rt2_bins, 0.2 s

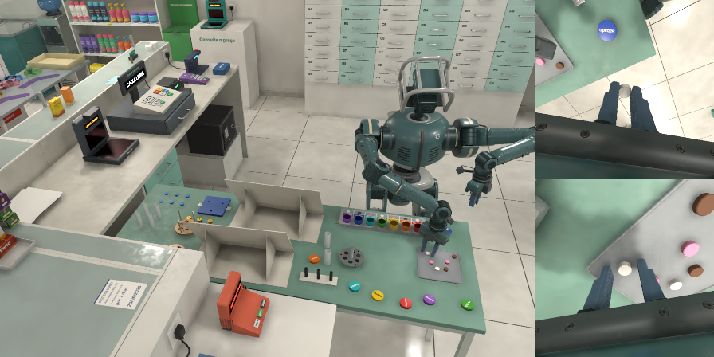R 466 13 20, 15 -13 -98, 63 77 -1, 34. L 333 199 179, 0 1 -100, -67 74 0, 16. Base. Camera 1723 -477 1335, -80 -10 -60, -9 99 -6

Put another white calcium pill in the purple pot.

0 128 128 128 128 128 128 220 128 128 128 128 128 128 223 128 128 128
